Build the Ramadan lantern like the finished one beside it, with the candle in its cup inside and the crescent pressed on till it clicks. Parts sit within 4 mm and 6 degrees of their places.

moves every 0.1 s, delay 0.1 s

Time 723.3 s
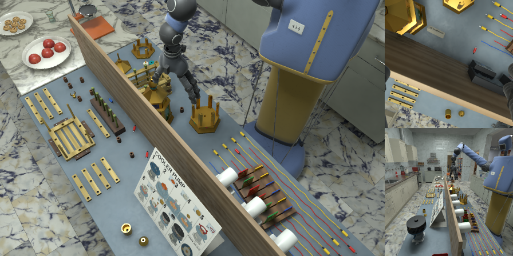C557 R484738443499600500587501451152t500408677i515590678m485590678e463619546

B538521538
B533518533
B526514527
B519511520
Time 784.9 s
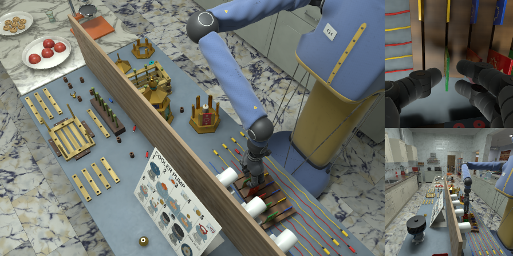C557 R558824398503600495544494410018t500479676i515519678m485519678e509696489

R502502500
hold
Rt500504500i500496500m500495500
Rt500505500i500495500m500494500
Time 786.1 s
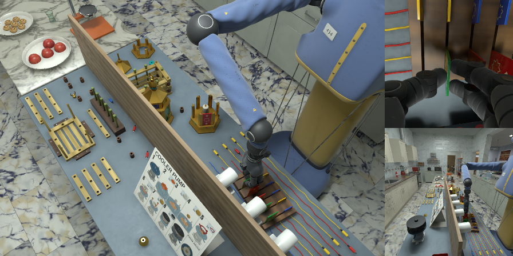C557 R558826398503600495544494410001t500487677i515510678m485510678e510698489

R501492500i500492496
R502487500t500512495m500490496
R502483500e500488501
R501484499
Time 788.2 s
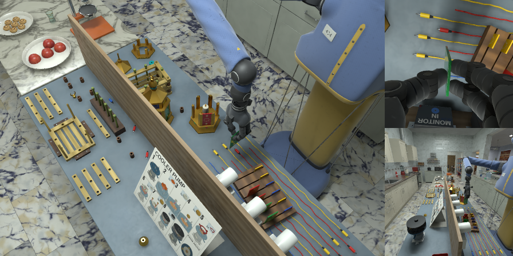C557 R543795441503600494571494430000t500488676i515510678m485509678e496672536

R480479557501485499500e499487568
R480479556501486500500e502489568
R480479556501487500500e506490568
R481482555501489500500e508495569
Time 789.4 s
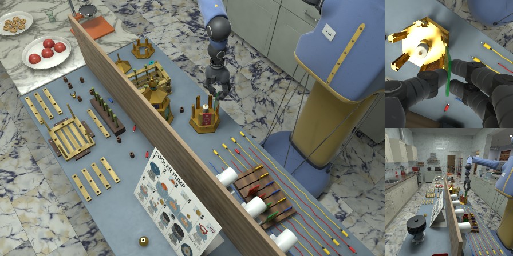C557 R527789488506600496591493458000t500488676i515510678m485509678e499669590

R502500501500499501500
R502502500
R502503499
R501503499
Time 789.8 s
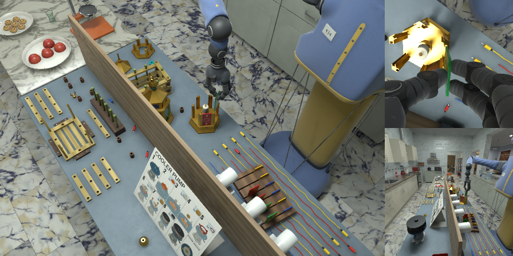C557 R527789489505600496591494459000t500488676i515510678m485509678e499669590

R501503500
R502502500
R502502500
R502503499
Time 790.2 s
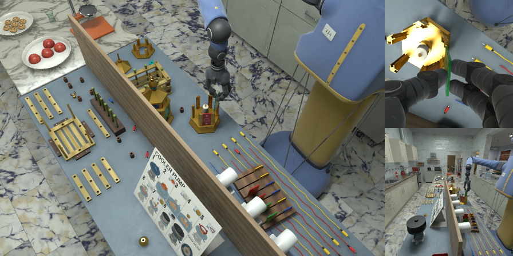C557 R527791488505600496591494459000t500488676i515510678m485509678e499670589

hold
R501500500
hold
hold
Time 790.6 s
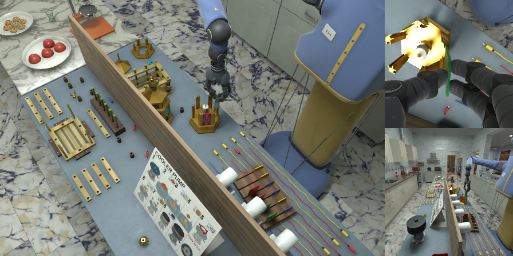C557 R527792488505600496591494459000t500488676i515510678m485509678e499671589

R502504500
R502510499
R502518499e498510495
R501524500
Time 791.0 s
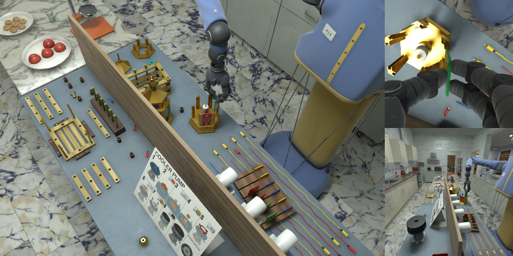C557 R527796488505600496591494459000t500488676i515510678m485509678e498673588

R501527500
R501527500
R502526500
R502525500t500509496i500494498m500493497
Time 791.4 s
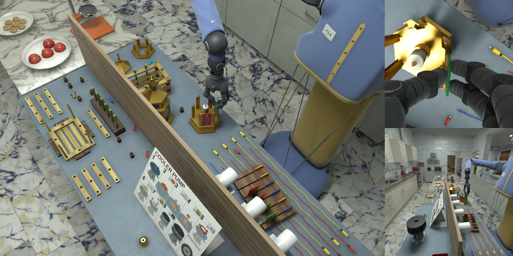C557 R527808488505600497591494459000t500488676i515510678m485509678e496681585

R502518500t500503499i500498499m500497499e499511496
R501511500t500499500i500501500m500501500
R502504500t500498500i500502500m500502500
Rt500497500i500503500m500503500
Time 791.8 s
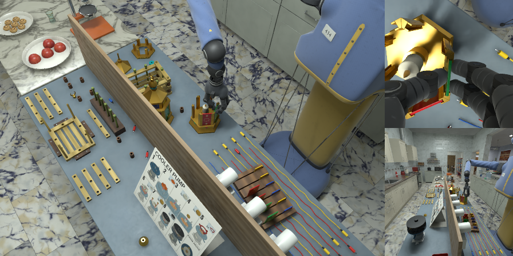C557 R527815488505600497591494459001t500487677i515511678m485510678e495684584

R501499500t500496500i500504500m500504500
Rt500495500i500505500m500506500
Rt500497500
hold
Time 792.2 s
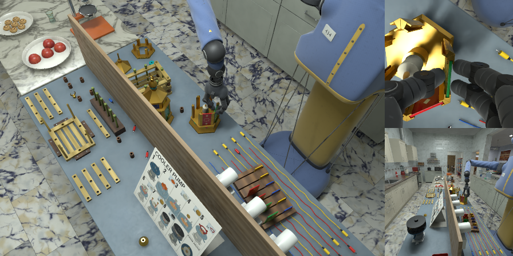C557 R527816488505600496591494459011t500482677i515516678m485516678e495684584

hold
hold
R502491500
R502482499t500498500i500502500m500502500
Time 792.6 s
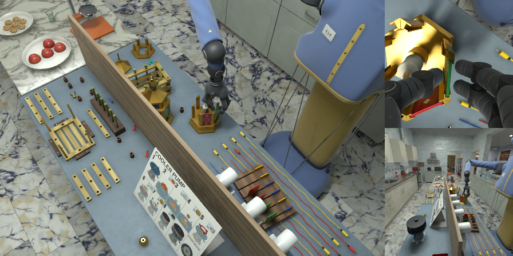C557 R527816488505600496591494459013t500481677i515517678m485517678e496684585

R503475494501501500500
R506473486501502500500t500498500i500502500
R513482468500504500500e497489469
R520492452500506500500e495495447
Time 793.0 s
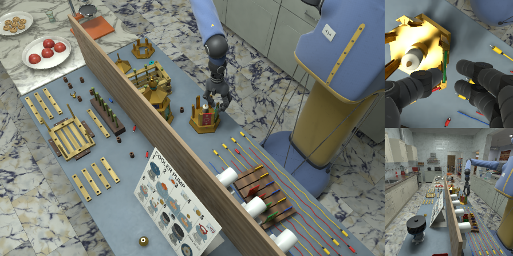C557 R528807486505600497590494457017t500480677i515519678m485519678e496679583

R523499442501509500500e495501435
R524502440501512500500e497506436
R524503441500513500500e501508437
R524502442499514500500e504508441
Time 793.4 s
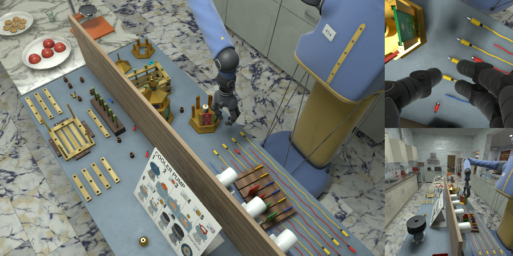C557 R537806459505600497582495444018t500479677i515520678m485519678e494679548

R525502442499514500500e507510441
R525503442499514500500e511511440
R524503441499515501500e513510442
R524502440499515501500e515511444
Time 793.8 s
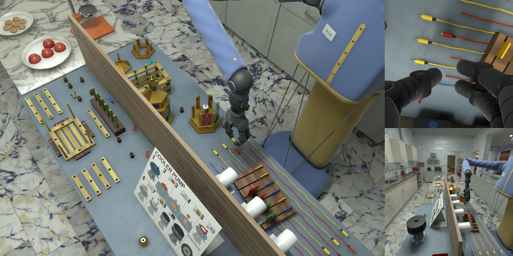C557 R546807437504600496570495429018t500479677i515520678m485519678e496681527

R524502441500514500500e516513447
R524503441500512500500e520513446
R524504442499511500500e522512449
R524506443499509500500e524512451
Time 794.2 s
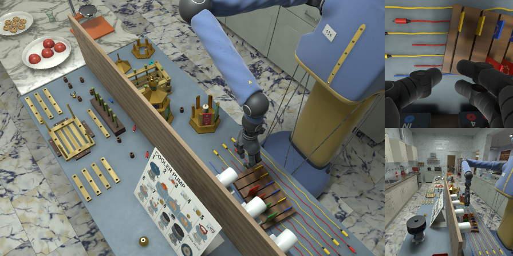C557 R555809411503600496554495416018t500479677i515520678m485519679e504686501

R520511451499506501500
R515517463499504501500
R508520481
R502517495
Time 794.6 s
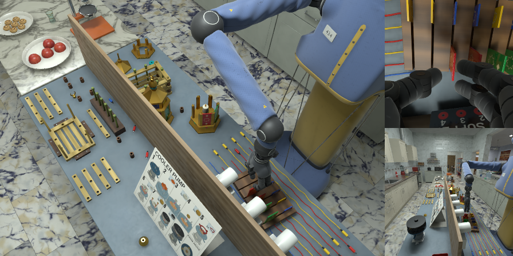C557 R563814389503600496545495411018t500479677i515520678m485519679e514692482

R501509501
R501502501
hold
hold
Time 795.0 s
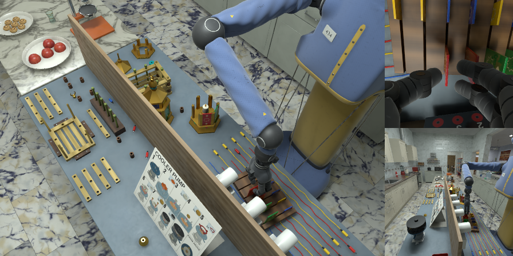C557 R564819388503600495545495411018t500479677i515520678m485519679e515695480

hold
hold
hold
R500499501
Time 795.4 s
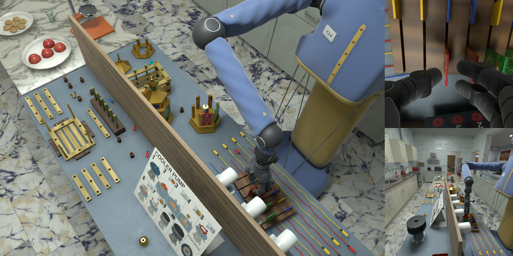C557 R564819388503600495545495411018t500479677i515520678m485519679e515695481

hold
R501499500
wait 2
R502503500
R502507500
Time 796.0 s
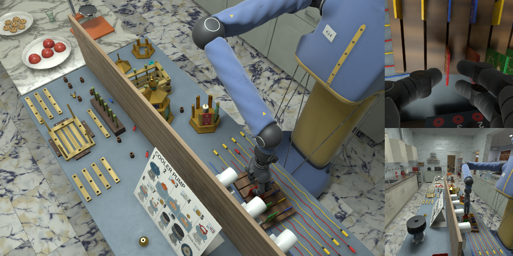C557 R563819388503600495545495411018t500479677i515520678m485519679e514696481

R501511500
R501512499
R502511500
R502508500
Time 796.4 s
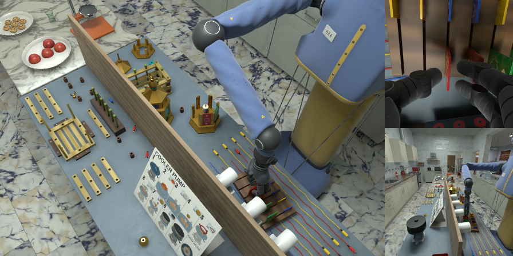C557 R563824388503600495545495411018t500479677i515520678m485519679e515699480

hold
hold
Rt500504500i500496500m500495500
Rt500505500i500495500m500494500
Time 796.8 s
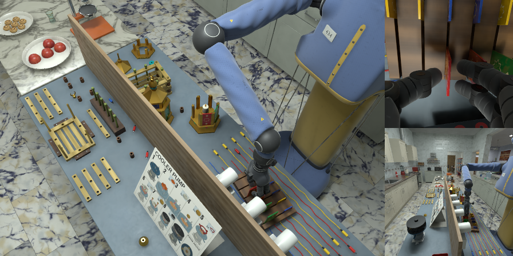C557 R563826388503600495545495411018t500479677i515520678m485519679e515700480

Rt500505500i500495500m500494500
Rt500505500i500495500m500494499
Rt500505500i500495500m500494499
Rt500505500i500495500m500494500
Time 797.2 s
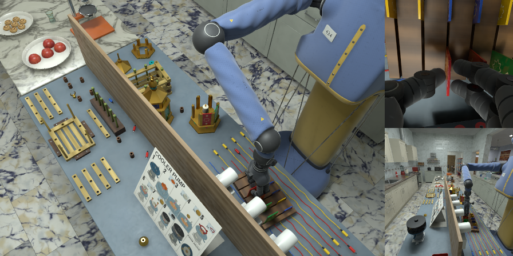C557 R563826388503600495545495411004t500486677i515513678m485512678e515700480

Rt500501500i500495500m500499500
Rt500502499i500499499m500498499
Rt500507497i500496498m500495497
R501497500t500512495i500493497m500492496
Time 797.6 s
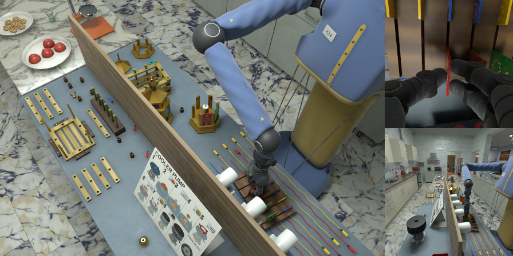C557 R563826388503600495545495411001t500487677i515511678m485510678e515700480

R501492500t500512494i500492496m500491496e500494500
R502486500e500489500
R502483499t500511495m500490496
R502486500i500492497
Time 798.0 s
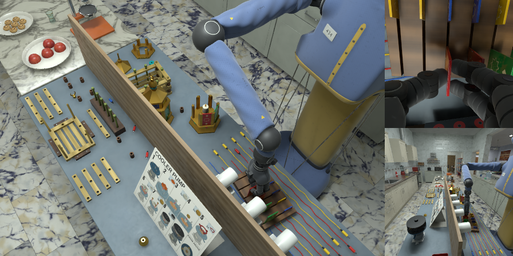C557 R563823388502600495545494411000t500489676i515510677m485510678e515697480

R501488500
R501494500
hold
hold
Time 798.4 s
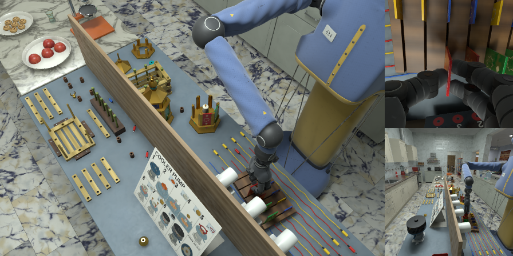C557 R563818388503600495545494411000t500489676i515510678m485510678e514694481

hold
hold
R501492500
R500483503
R494476514500499500500
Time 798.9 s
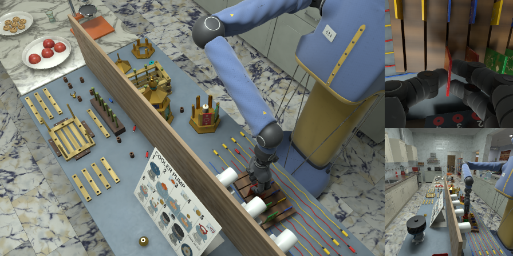C557 R563817388503600495545495411000t500489676i515510678m485510678e514694481

R486475526500498500500
R478475538500496500500e480480538
R474478546500494500500e478479546
R473479549500492500500e478481551
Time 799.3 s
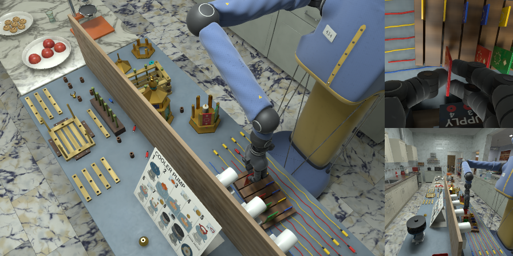C557 R558807398502600495547494412000t500489676i515510678m485510678e508686493

R473480550501491500500e479484554
R473480550501490500500e482484555
R473481549501489500500e485484555
R472480549501489500500e488484556
